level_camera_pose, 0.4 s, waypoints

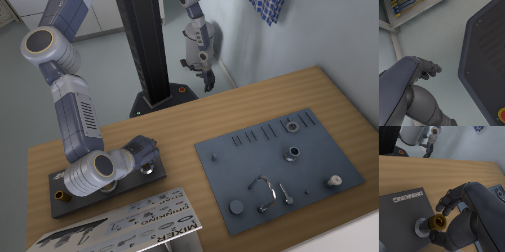R -138 591 231, 0 100 0, 49 -1 87, 33, tips 15 23 125, 23 71 126, 6 71 125, -10 41 66, -22 39 60. L 76 1070 943, -28 87 40, -50 -49 72, 96, tips 15 12 123, 21 -106 124, 4 -106 125, -13 -107 122, -28 -104 102. Base. Camera 1505, 0 86 50, 100 0 0
R465648308500600500549499587033t500500500i500500500m500500500r500500500l500500500 L519767486472587540450451572096t500500500i500500500m500500500r500500500l500500500 B500500500

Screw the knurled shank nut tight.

R466648308500600500549500587033m500501500
